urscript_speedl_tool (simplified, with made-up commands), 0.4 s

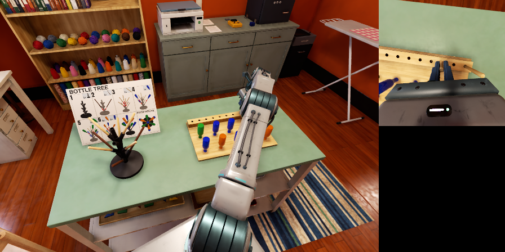R 298 668 844, -15 94 30, 90 0 44, 9. Base. Head -28 46. Camera 788, 0 71 70, 100 1 0

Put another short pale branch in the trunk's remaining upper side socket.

speedl(in_tool([0.031, 0.002, -0.085, 0.00, 0.00, 0.00]), a=5)
rq_move(254)
set_base([0.000, 0.000, 0.000])
set_head([0.00, 0.00])
